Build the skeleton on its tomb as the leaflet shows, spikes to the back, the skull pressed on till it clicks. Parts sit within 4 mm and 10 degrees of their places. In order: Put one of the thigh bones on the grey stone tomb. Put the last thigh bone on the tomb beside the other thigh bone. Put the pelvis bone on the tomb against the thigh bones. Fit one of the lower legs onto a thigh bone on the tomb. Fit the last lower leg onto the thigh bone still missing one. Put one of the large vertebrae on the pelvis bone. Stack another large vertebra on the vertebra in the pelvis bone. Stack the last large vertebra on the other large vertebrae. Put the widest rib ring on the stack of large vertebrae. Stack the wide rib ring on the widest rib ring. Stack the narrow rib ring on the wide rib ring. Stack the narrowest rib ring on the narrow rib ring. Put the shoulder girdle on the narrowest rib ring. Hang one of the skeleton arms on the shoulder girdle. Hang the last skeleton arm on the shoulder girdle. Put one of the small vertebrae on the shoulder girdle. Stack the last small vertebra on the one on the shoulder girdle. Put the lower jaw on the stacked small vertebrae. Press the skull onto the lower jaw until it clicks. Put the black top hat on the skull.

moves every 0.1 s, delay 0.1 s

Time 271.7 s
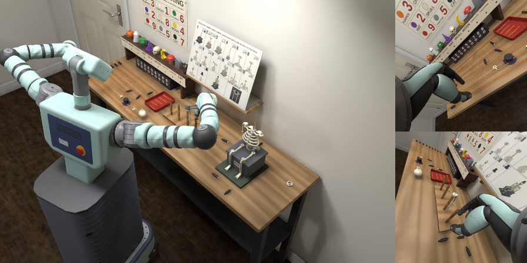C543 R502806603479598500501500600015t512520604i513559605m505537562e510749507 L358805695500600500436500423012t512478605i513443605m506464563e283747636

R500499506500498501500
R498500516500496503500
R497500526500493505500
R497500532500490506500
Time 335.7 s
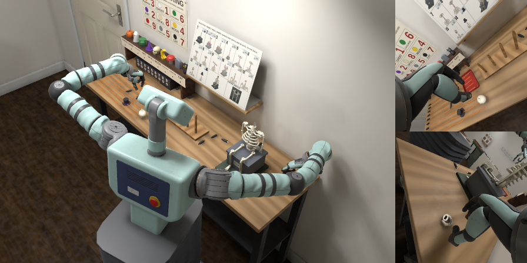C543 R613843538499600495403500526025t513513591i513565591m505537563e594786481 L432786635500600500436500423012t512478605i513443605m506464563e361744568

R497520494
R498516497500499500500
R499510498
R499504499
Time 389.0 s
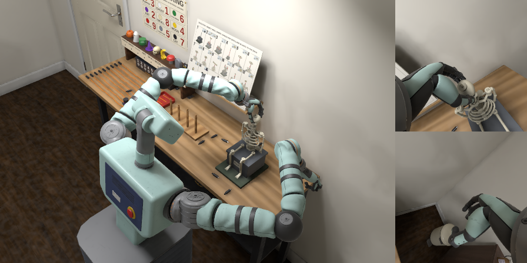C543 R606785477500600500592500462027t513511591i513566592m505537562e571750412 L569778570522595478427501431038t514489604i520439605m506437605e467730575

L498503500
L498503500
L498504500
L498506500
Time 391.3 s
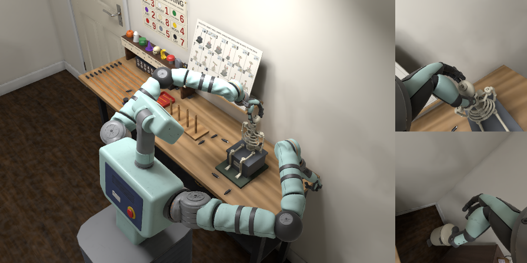C543 R606785477500600500592500462027t513511591i513566592m505537562e571750412 L568779570522595478427501431045t514492605i520435606m506433606e467730575

Lt499503500m499492500
Lt499500500m500499500
L498495500m500502500
L498487500
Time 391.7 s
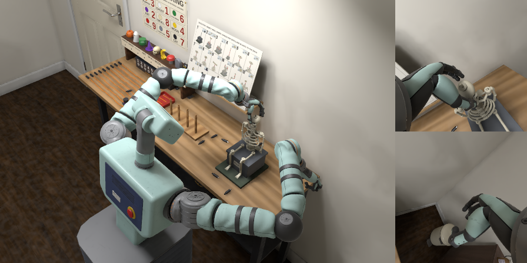C543 R606786477500600500592500462027t513511591i513566592m505537562e571750412 L568779570522595478427501431058t513496604i520427606m506425605e467730575

L497482501
L495480503
L489481509500498500500t500499500e492491500
L481485518500497501500
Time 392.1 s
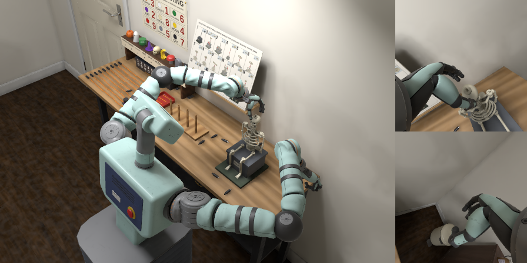C543 R606785477500600500592500462027t513511591i513566592m505537562e571750412 L568772571522595478427501431057t513495604i520426606m505426605e466728575

L473490524500496501500t499494500i500504500m500505500
L466496528500495500500
L461503529501494500500t500495500i500504500m500505500
L458508529501494501500t500499500i499500500m500501500
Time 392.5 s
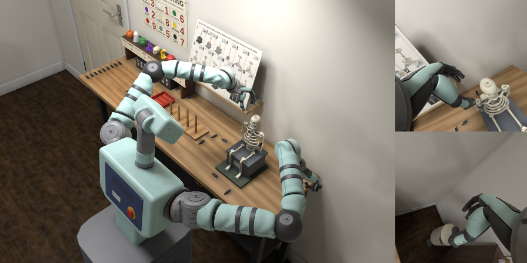C543 R606785477500600500592500462027t513511591i513566592m505537562e571750412 L555769582524595480433501426048t512491604i520430606m505430605e452724582

L457511528500494501500t501489499i499505499m500505499
L458513526500493501500t500499500i500502500m500502500
L457515526500493502500t500490499i500505499m500505499e466501509
L457515525500493502500t500504500i501500500m500499500e467503508
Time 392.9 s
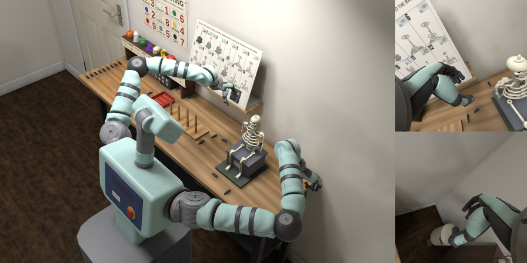C543 R606785477500600500592500462027t513511591i513566592m505537562e571750412 L539773593525595483439502421039t513485604i520433605m505434605e439725587

L458515525500493501500e468507508
L457516525500493501500m500498501
L457516525501492502500
L458516525501492502500
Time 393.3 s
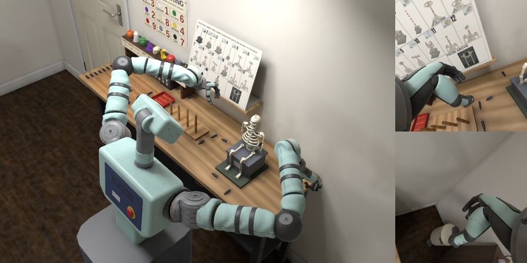C543 R606785477500600500592500462027t513511591i513566592m505537562e571750412 L521781605526596486448501414042t513488604i520433605m505433605e423727590

L458516524500492501500
L458515524500492501500
L458516524500492502500
L458515524500492501500
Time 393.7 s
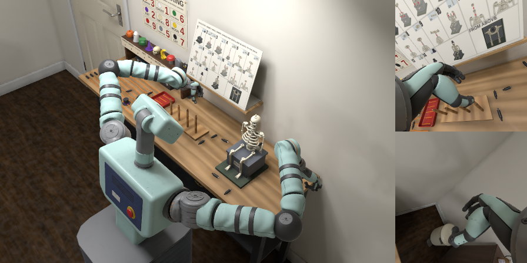C543 R606785477500600500592500462027t513511591i513566592m505537562e571750412 L502789617526596490459501409043t513488604i520433605m505433605e407733591

L458515524500492501500
L458516524500492501500
L459516524501492501500
L459515525501492502500
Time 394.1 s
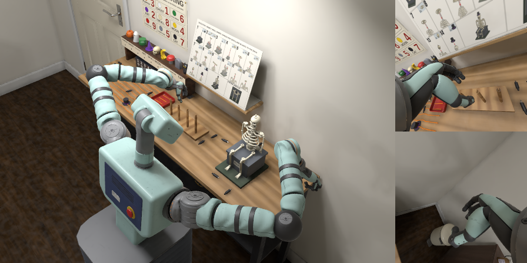C543 R606785477500600500592500462027t513511591i513566592m505537562e571750412 L481797629526596493472500404043t513488604i520433605m505433605e392740588

L458515524500492502500
L458515524500492501500
L459515524500492501500
L458515524500492501500
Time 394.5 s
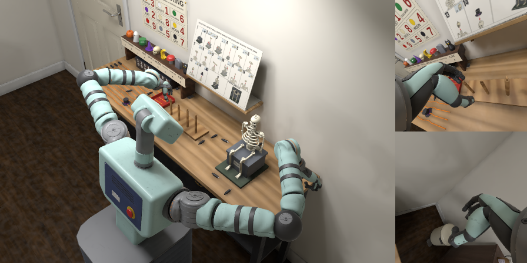C543 R606785477500600500592500462027t513511591i513566592m505537562e571750412 L465804640525597496483500401043t513489604i520433605m505433605e385743586

L458515524501492501500
L459516524501492501500
L459516524500493501500
L459515524500493501500
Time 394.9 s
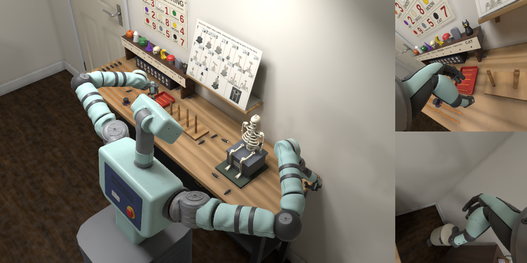C543 R606785477500600500592500462027t513511591i513566592m505537562e571750412 L447812651524597499495500400043t513489604i520433605m505433605e380745583

L458515524501492501500
L458515524501492501500
L458514524500493501500
L459515524500493501500
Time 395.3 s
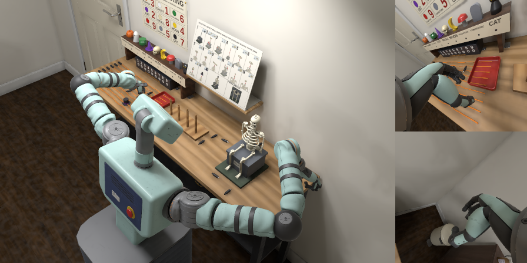C543 R606785477500600500592500462027t513511591i513566592m505537562e571750412 L428819662523597501506500400043t513489604i520433605m505433605e379746583

L459515524501493501500
L459515524501494501500
L461514523500494501500
L464513521500494501500
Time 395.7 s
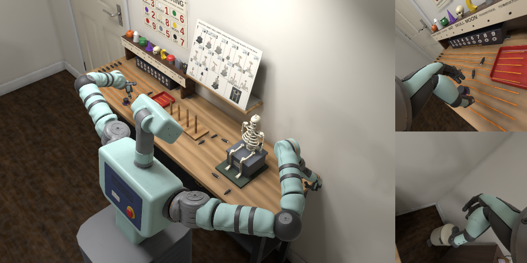C543 R606785477500600500592500462027t513511591i513566592m505537562e571750412 L410827674522598503516500401043t513489604i520433605m505433605e383749587

L471511518501496501500
L480507512501497500500
L488503506
hold
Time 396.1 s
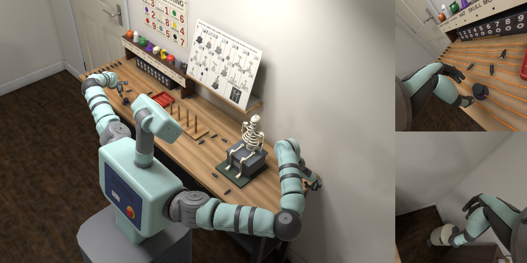C543 R605785478500600500592500462027t513511591i513566592m505537562e571750412 L396833682521598504523499403043t513489604i520433605m505433605e388758591

hold
hold
L500499499
hold
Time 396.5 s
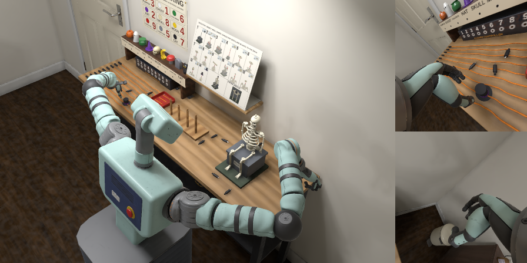C543 R605785477500600500592500462027t513511591i513566592m505537562e571750412 L395833683521598505523500403043t513489604i520433605m505433605e388758591

hold
hold
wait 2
L508502500
L515506502
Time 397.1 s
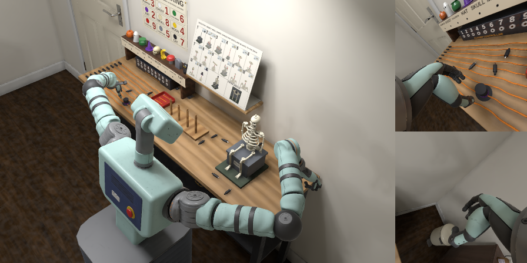C543 R605785477500600500592500462027t513511591i513566592m505537562e571750412 L395833683521598505523500403043t513489604i520433605m505433605e388758591

L514509502
L510511501
L506511499
L501510498
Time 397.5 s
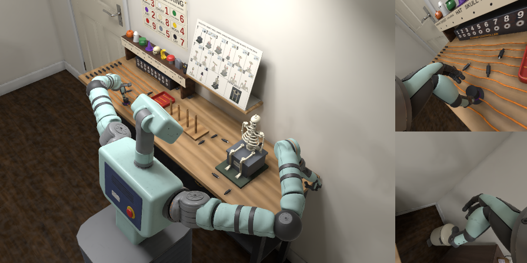C543 R606785478500600500592500462027t513511591i513566592m505537562e571750412 L401838684521598505523500403043t513489604i520433605m505433605e392761594

L500509499
L499508499
L500508499
L500507499
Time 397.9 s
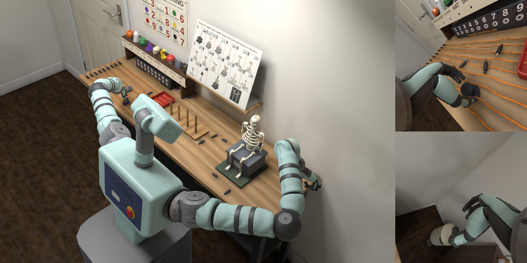C543 R605785477500600500592500462027t513511591i513566592m505537562e571750412 L401843684521598505523500403043t513489604i520433605m505433605e393764594

L500503498
hold
hold
L500498499t500497500i500503500m500503500
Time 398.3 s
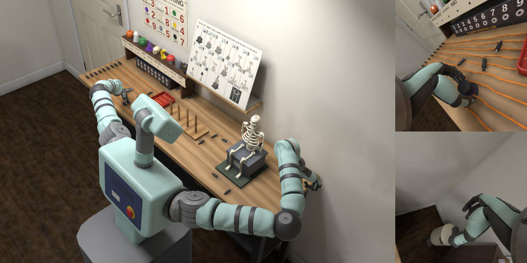C543 R605785477500600500592500462027t513511591i513566592m505537562e571750412 L401845684521598505523500403043t513489604i520433605m505433605e393766595

Lt500495500i500505500m500505500
Lm500505500
Lt500495500i500505500m500505500
Li500505500m500505500
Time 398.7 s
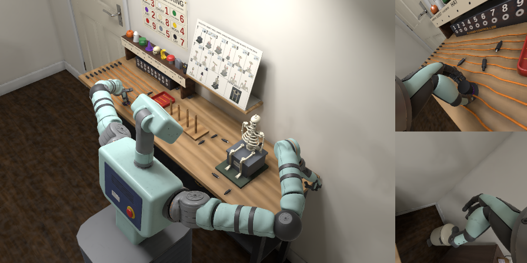C543 R606785477500600500592500462027t513511591i513566592m505537562e571750412 L401845684521598505523500403034t513484604i520438605m505438605e394766595

Lt500497500i500505500m500505500
Lt500497500i500505500m500505500
Lt500497500i500505500m500505500
Lt500501500i500503500m500505500
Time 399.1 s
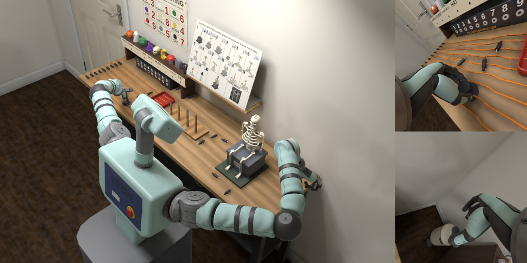C543 R605785477500600500592500462027t513511591i513566592m505537562e571750412 L401845684521598505523500403026t513482604i521443605m505443606e394766595

Lt500498500i499501500m500501499
Lt500492499i499502499m500502498
Lt500490498
Lt500490498i499504499m500504499
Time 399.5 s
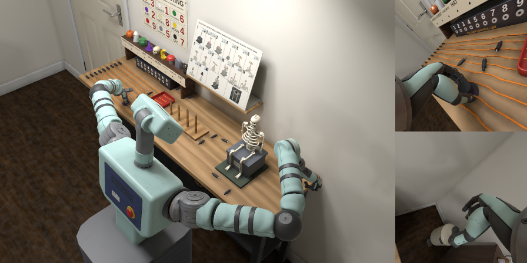C543 R606785477500600500592500462027t513511591i513566592m505537562e571750412 L401845684521598505523500403025t513481604i520444605m505444605e394766595

hold
Lt501493499
hold
hold
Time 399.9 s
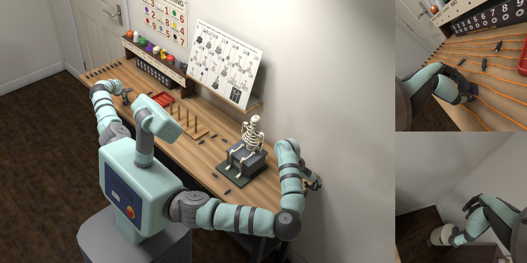C543 R605785477500600500592500462027t513511591i513566592m505537562e571750412 L401845684521598505523500403024t513481604i520444605m506445605e394766595

hold
hold
L501497498
hold
hold
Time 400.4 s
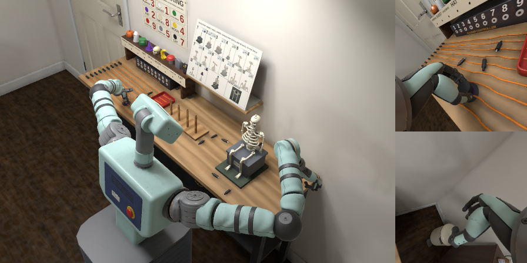C543 R605785477500600500592500462027t513511591i513566592m505537562e571750412 L402845684521598505523500403024t513481604i520444605m506445605e394766595

hold
L502491497
L506484495
L514481489500501500500
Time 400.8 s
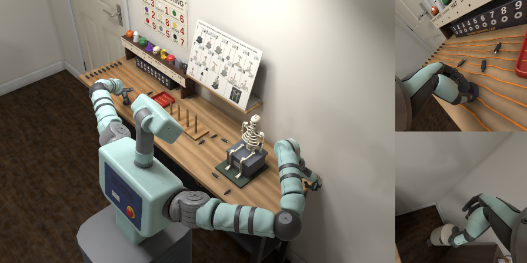C543 R605785478500600500592500462027t513511591i513566592m505537562e571750412 L403843683521598505523500403024t513481604i520444605m506445605e393765595

L522480482500502500500
L530479476500503500500e493473493
L537478472499503500500e485481489
L540477471499503500500e483487488
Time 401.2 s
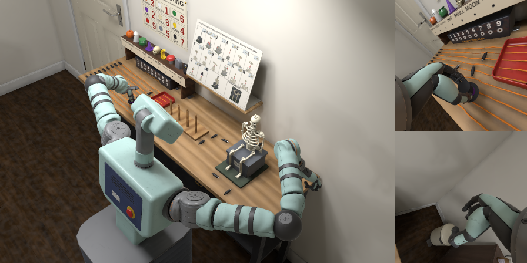C543 R606785477500600500592500462027t513511591i513566592m505537562e571750412 L413835675521598504520500402024t513481604i520444605m506445605e391753592

L540477471500504500500
L540478471500504500500
L540479471499504500500
L540479471499504499500
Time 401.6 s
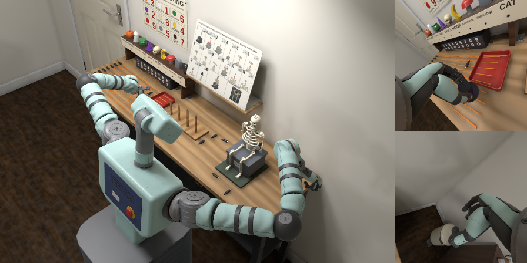C543 R605785477500600500592500462027t513511591i513566592m505537562e571750412 L433825661520598503514500401024t513481604i520444605m506445605e384747587

L540479471499504499500
L540479471499505500500
L539479471500505500500
L539480471500504500500
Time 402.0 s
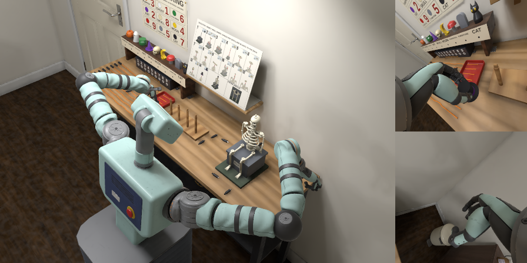C543 R606785477500600500592500462027t513511591i513566592m505537562e571750412 L451816649521598502507500400024t513481604i520444605m506445605e385745587

L540479471499504500500
L539479471499505500500e518492507
L539479472500505500500t500491498i500503499
L539479472500505500500
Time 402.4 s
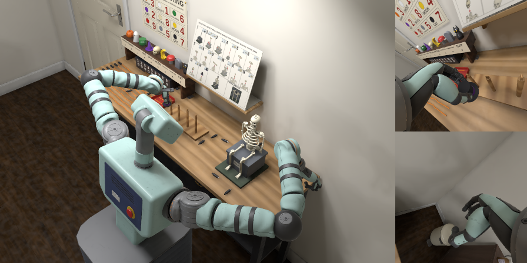C543 R606785477500600500592500462027t513511591i513566592m505537562e571750412 L469807636521598501501500400024t513481604i520444605m506445605e391742589

L539480471499504500500
L539480471499504499500
L539479472500505499500
L538479472500505500500e533486504
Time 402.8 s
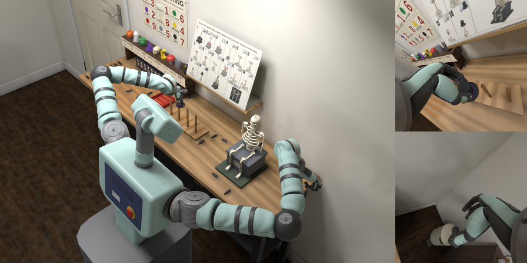C543 R606785477500600500592500462027t513511591i513566592m505537562e571750412 L484800625521598499495500400024t513480604i520444605m506445605e400740592

L538479472499504500500
L538479472499504500500
L539480472500505500500
L539480472500505499500
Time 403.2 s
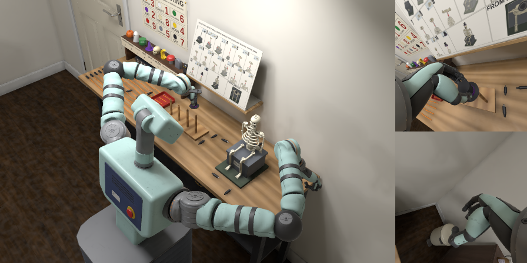C543 R606785477500600500592500462027t513511591i513566592m505537562e571750412 L502791613521598497488499401024t513480604i520444605m506445605e414734593

L538479472500504499500
L537479472500504500500
L538479471500504499500e538488489
L538480472500504499500e538488486
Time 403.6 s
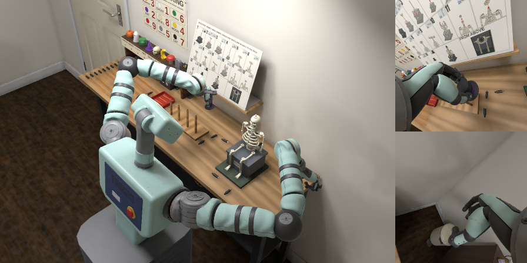C543 R606785477500600500592500462027t513511591i513566592m505537562e571750412 L520783600520598495482499402023t513480604i520444605m506445605e430728590

L538480472500504500500
L538479472500504499500
L537479473500504499500
L537479472500504499500
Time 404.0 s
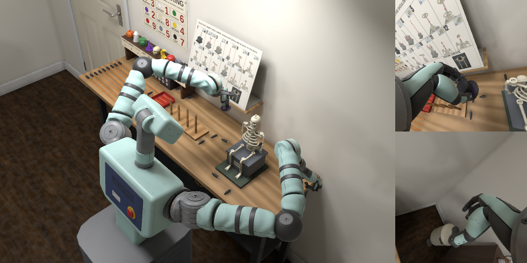C543 R606785477500600500592500462027t513511591i513566592m505537562e571750412 L540773586520598494475499403023t513480604i520444605m506445605e451723581

L537480473500504499500
L535481474500503499500
L531483477500502499500
L522486483500502499500
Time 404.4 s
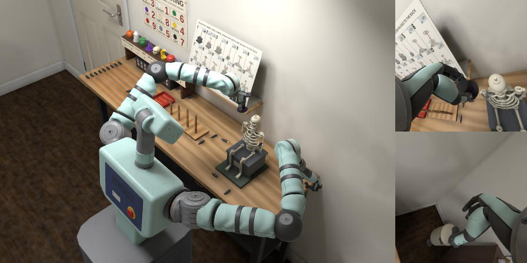C543 R606786477500600500592500462027t513511591i513566592m505537562e571750412 L554766576520598493471499404023t513480604i520444605m506445605e463722573

L513491490
L505495496
L500497499
L498498500
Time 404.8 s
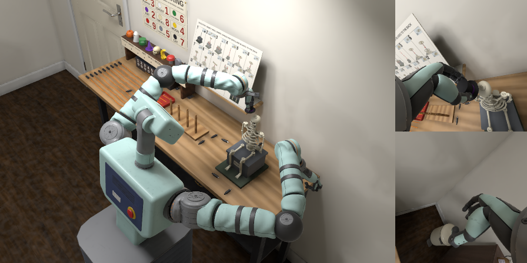C543 R606785477500600500592500462027t513511591i513566592m505537562e571750412 L560763571520598492470499405023t513480604i520444605m506445605e470722567

hold
hold
hold
L497499501
hold
